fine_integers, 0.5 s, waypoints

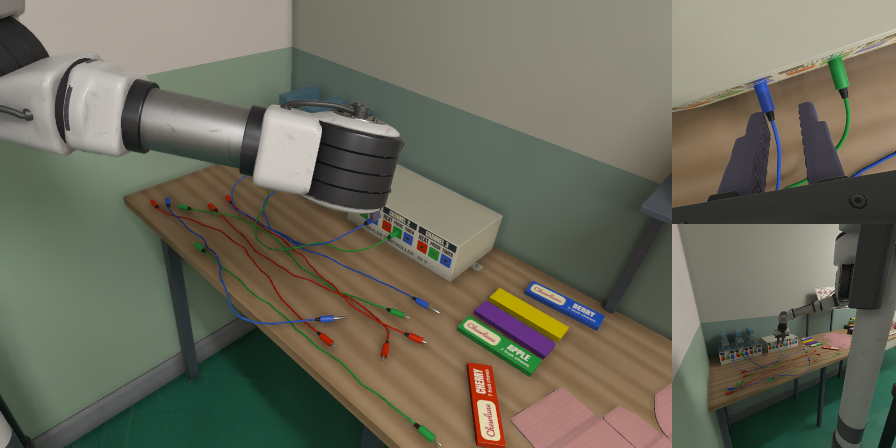R 809 -47 85, 36 -4 -93, -10 -99 0, 23. Base. Camera 152 -550 631, 61 55 -58, 70 -71 6
80872,-4739,8544,30639,-1600,5733,2306,0,0,0

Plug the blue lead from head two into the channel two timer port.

78425,-12821,8678,28027,-10024,5170,2306,-1,-1,-1
